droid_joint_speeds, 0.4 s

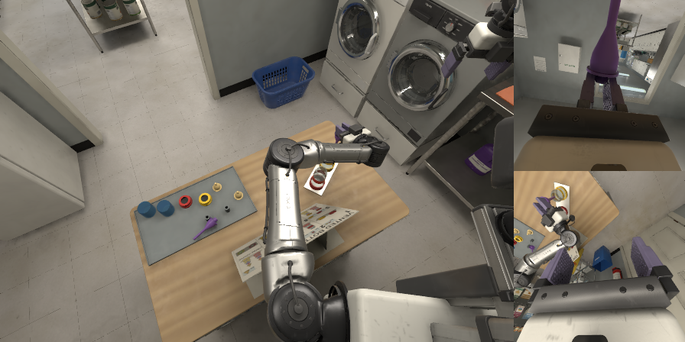R joints 129 16 -121 54 -50 99 -149, 622 -163 584, 0 0 -100, 0 -100 0, 94. L joints 83 12 -103 85 18 -99 -71, 663 68 277, 81 48 -34, -51 86 0, 17. Torso joints 552. Base. Camera 47 287 1002, 48 10 -87, 13 -99 -4

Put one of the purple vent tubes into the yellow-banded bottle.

[0.00, 0.00, 0.00, 0.00, 0.00, 0.00, 0.00, 0.00, -0.19, -0.07, -0.15, -0.20, -0.12, 0.14, 0.17, 1.00, 0.000, 0.000, 0.000, 0.000]
